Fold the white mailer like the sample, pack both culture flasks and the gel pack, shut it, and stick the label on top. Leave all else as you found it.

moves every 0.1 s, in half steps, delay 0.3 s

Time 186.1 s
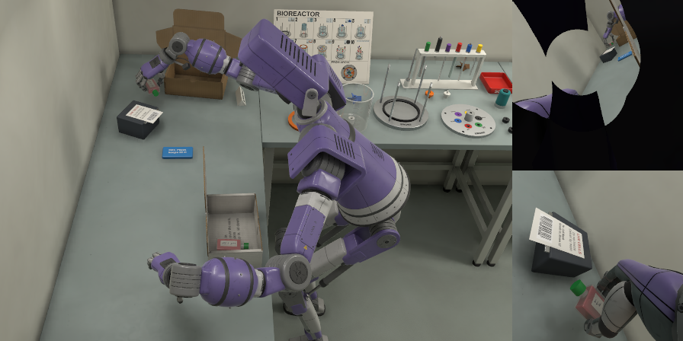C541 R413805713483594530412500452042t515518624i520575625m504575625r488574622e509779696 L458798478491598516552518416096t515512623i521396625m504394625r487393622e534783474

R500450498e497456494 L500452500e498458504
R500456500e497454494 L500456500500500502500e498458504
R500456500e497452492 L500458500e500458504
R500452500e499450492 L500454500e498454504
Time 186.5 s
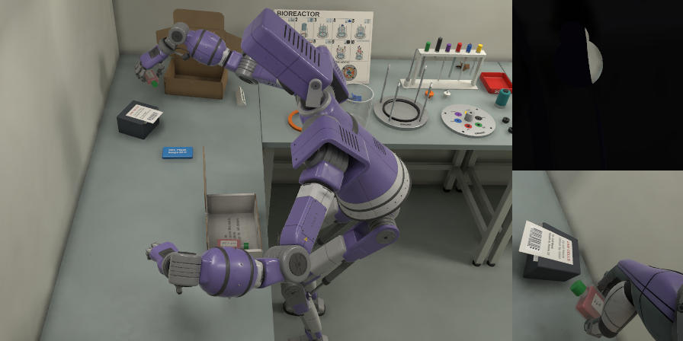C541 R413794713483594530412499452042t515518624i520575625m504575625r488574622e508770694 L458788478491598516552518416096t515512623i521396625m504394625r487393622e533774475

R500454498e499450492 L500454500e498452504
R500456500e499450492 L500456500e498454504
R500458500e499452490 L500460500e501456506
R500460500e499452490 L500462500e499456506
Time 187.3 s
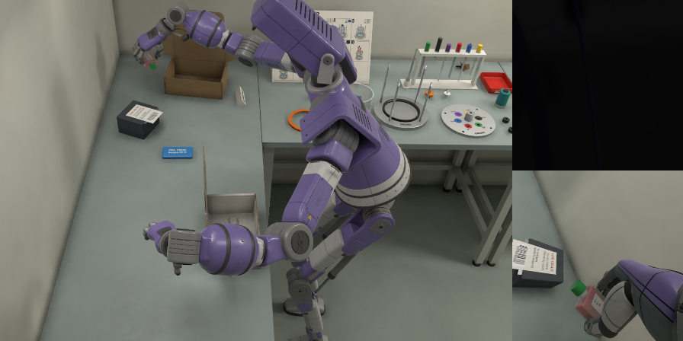C541 R413774713482594530412499453042t515518624i520575625m504575625r488574622e508749691 L458769478490598516551519416096t515512623i521396625m504394625r487393622e532755477

R502508500e497492492 L500506500
Re498506500
hold
hold
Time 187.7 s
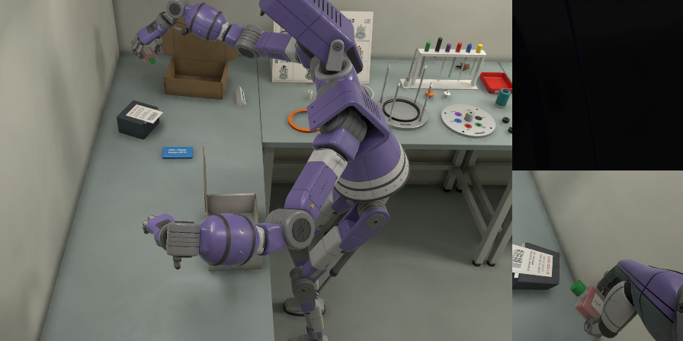C541 R413770713483594530412499452042t515518624i520575625m504575625r488574622e508739688 L458764478490598516552519416096t515512623i521396625m504394625r487393622e532747479

Rt500512498i501494500r499499500
hold
hold
R520506462494490497500
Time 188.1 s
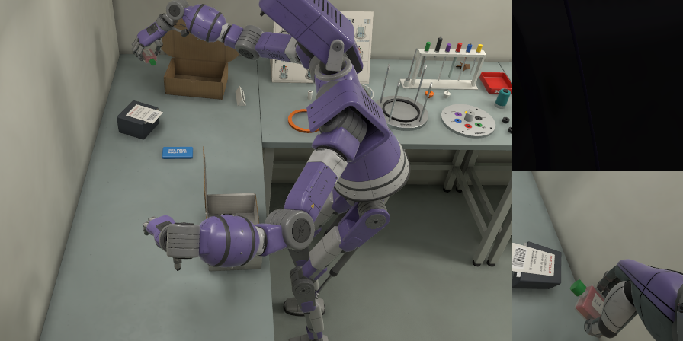C541 R413771713483594530412499452042t515518624i520575625m504575625r488574622e508740688 L458765478491598516552518416096t515512623i521396625m504394625r487393622e532748479

R542514421487480493500t500510498i499495499m500497499
R552518404483476494500t500509499 L500498500
R553516406481476494500i500496499
R551518406481476492500
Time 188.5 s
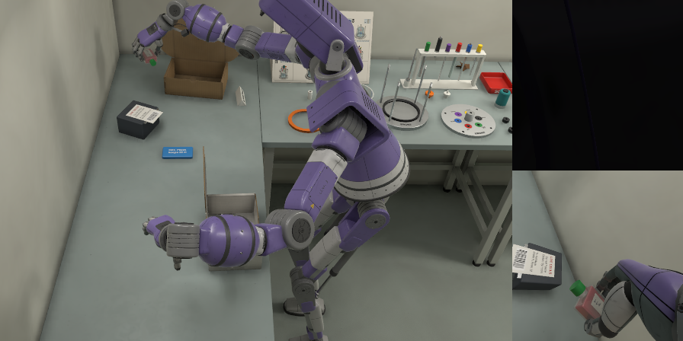C541 R414772710483595528413499450042t515518624i521575626m504575625r487575622e509742688 L458765478491598516552518416096t515512623i521396625m504394625r487393622e532747479

R550520404481474492500t500511498i500495499
R552520402481474492500
R552520404481474492500
R555518406483476494500t500511498i500494499r501498500
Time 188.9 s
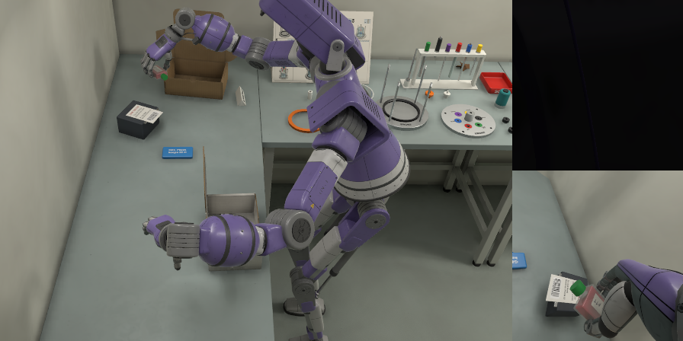C541 R425776689484598514423496436042t515518624i521575625m504575625r487575622e518753690 L458765478491598516552518416096t515512623i521396625m504394625r487393622e532747479

R557518406487476493500t501512498m500496499
R559516407491474495500
R561514409494474497500
R567514409498474500500
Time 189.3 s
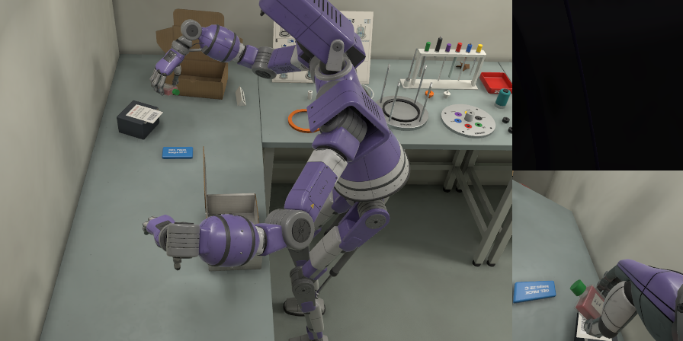C541 R436780669488599499436491424042t515518624i521575625m504575625r487575622e523762689 L458765478491598516552518416096t515512623i521396625m504394625r487393622e532747479

R571514410502474500500
R570514414504474502500
R572514414504474502500
R570512414504474502500
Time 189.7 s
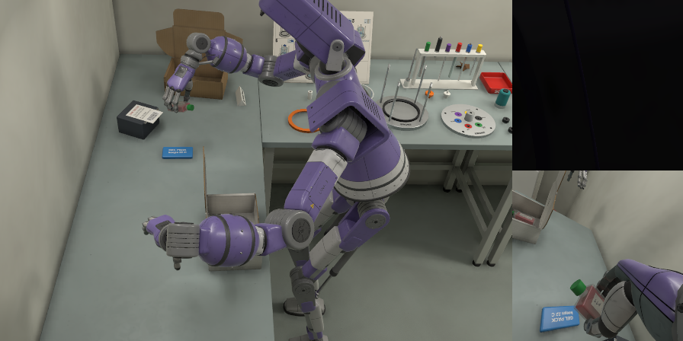C541 R450784649490599494451490414042t515518624i521575625m504575625r488574622e529769687 L458765478491598516552518416096t515512623i521396625m504394625r487393622e532747479

R572512414504474502500
R570512414504474502500e509524475
R572512414504474502500e505526469
R572512414504474502500
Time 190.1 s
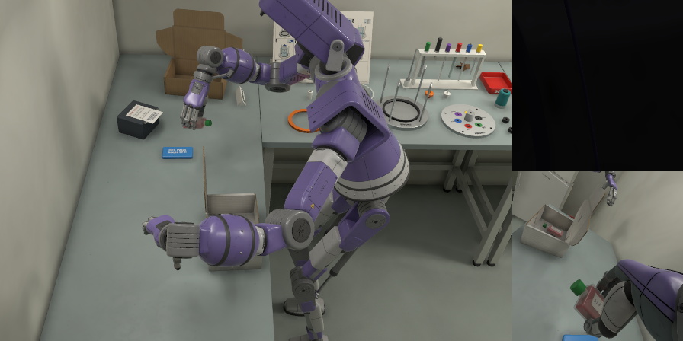C541 R465787631490599496468492405042t515518624i521575625m504575625r488574622e534774684 L458765478491598516552518416096t515512623i521396625m504394625r487393622e532747479

R570512414504474502500
R570512414504474502500
R570512416504476502500
R570512416504476502500
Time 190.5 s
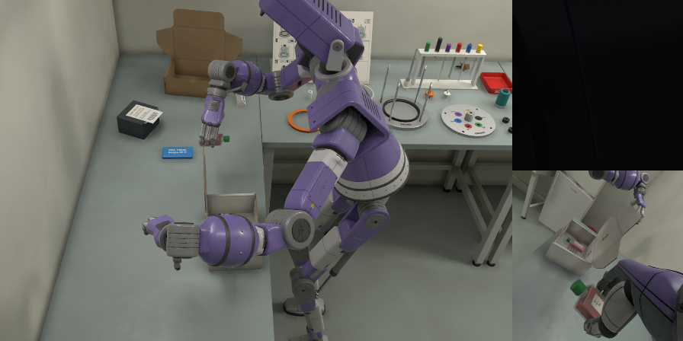C541 R480789612489599497487496401042t515518624i521575625m504575625r488574622e535779679 L458765478491598516552518416096t515512623i521396625m504394625r487393622e532747479

R570512416504474502500
R568512415504474504500e491522435
R560510415502478504500t499512498
R546508417503484506500
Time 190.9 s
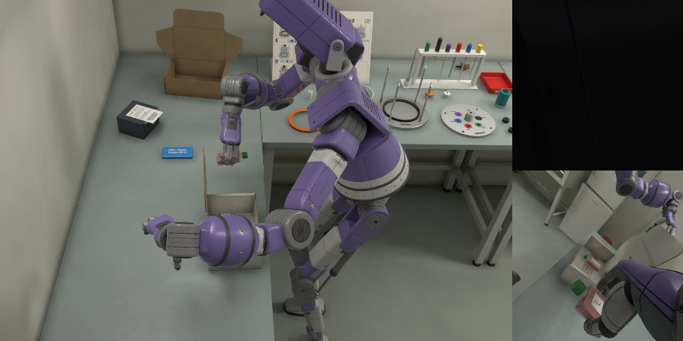C541 R495792594487599499505500400042t515518624i521575625m504575625r488574622e533783670 L458765478491598516552518416096t515512623i521396625m504394625r487393622e532747479

R526506417501492508500
R495504416497502512500e470494447
R471504417495512515500e467488451
R450502421494518519500e478492446
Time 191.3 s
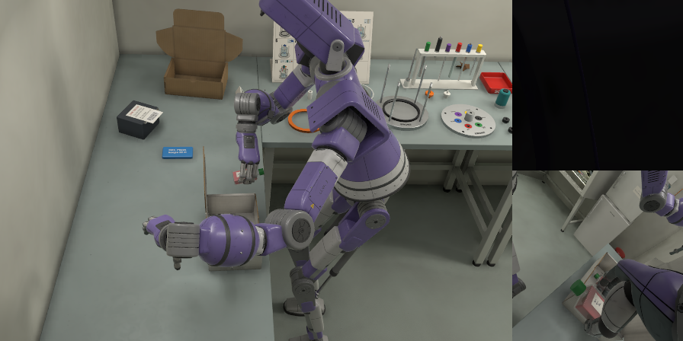C541 R508795576484599500521503402042t515518624i521575625m504575625r488574622e531786656 L458765478491598516552518416096t515512623i521396625m504394625r487393622e532747479

R442508426492522519500e493498448
R452534445491518515500e509506471
R471564469495510511500
R485590488
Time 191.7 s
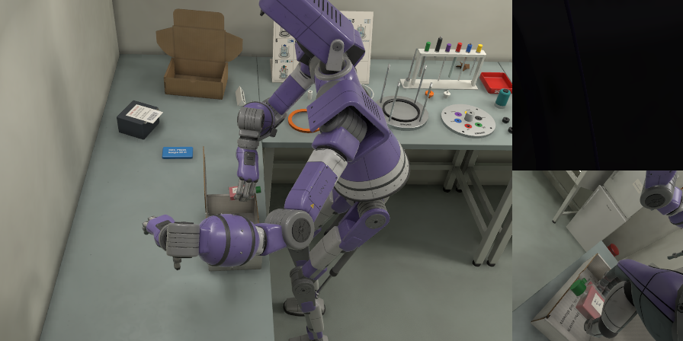C541 R503796559474596499515503401042t515518624i521575625m504575625r488574622e525785643 L458765478491598516552518416096t515512623i521396625m504394625r487393622e532747479

R494598499498502502500
R498594502
R498580504
R500548502
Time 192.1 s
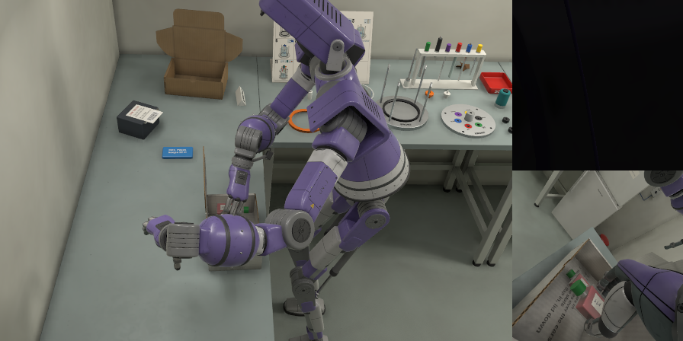C541 R496807550466594499506501400042t515518624i521575625m504575625r488574622e528787640 L458765478491598516552518416096t515512623i521396625m504394625r487393622e532747479

R500522502
hold
Rt500509499i500495500m501497500
Rt500503500i500498500m500499500r500499500
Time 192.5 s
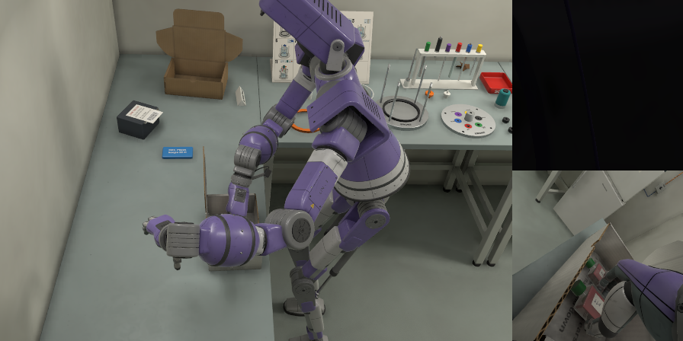C541 R495824550466594499505501400042t515518624i521575625m504575625r488574622e534790643 L458765478491598516552518416096t515512623i521396625m504394625r487393622e532747479

Rt500499500i500501500m500501500r500501500
Rt500499500r500502500
Rt500499500i500502500m500502500r500503500
Rt500498500i500503500m500503500r500503500
